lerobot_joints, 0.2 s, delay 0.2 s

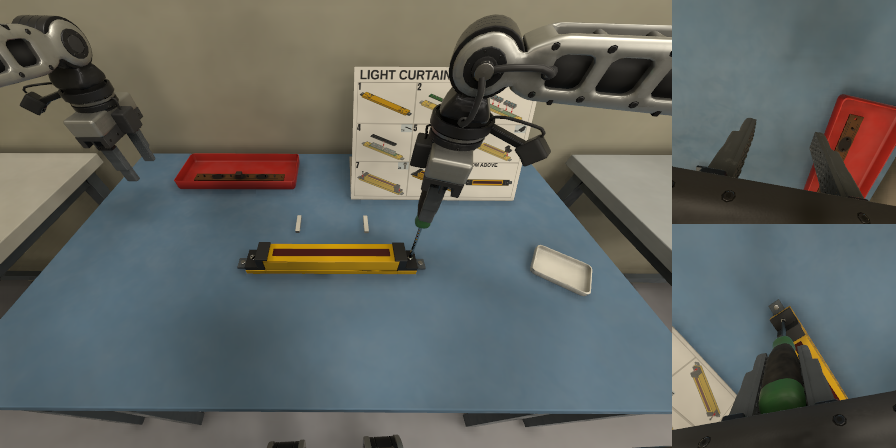R joints 101 45 -98 112 -82 88 -2, 406 -164 173, 0 0 -100, -92 38 0, 29. L joints 101 42 -110 53 104 -84 -83, 569 377 151, 1 0 -100, 100 -5 1, 57. Torso joints 454. Base. Head -2 49. Camera 118 -3 465, 66 -3 -75, -4 -100 0
{"right_j1.pos": 101.5, "right_j2.pos": 45.0, "right_j3.pos": -97.5, "right_j4.pos": 111.5, "right_j5.pos": -82.2, "right_j6.pos": 87.6, "right_j7.pos": -1.8, "right_grip.pos": 26, "left_j1.pos": 100.5, "left_j2.pos": 41.6, "left_j3.pos": -110.3, "left_j4.pos": 53.2, "left_j5.pos": 104.4, "left_j6.pos": -83.9, "left_j7.pos": -83.1, "left_grip.pos": 51, "t1.pos": 454.4, "forward.pos": 0.0, "left.pos": 0.0, "turn_left.pos": 0.0, "pan.pos": -2.4, "tilt.pos": 48.7}

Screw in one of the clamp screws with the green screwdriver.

{"right_j1.pos": 103.5, "right_j2.pos": 44.5, "right_j3.pos": -100.5, "right_j4.pos": 111.1, "right_j5.pos": -81.4, "right_j6.pos": 86.0, "right_j7.pos": 51.9, "right_grip.pos": 17, "left_j1.pos": 100.4, "left_j2.pos": 41.5, "left_j3.pos": -110.3, "left_j4.pos": 53.1, "left_j5.pos": 104.4, "left_j6.pos": -83.8, "left_j7.pos": -83.2, "left_grip.pos": 51, "t1.pos": 454.9, "forward.pos": 0.0, "left.pos": 0.0, "turn_left.pos": 0.0, "pan.pos": -2.4, "tilt.pos": 48.7}
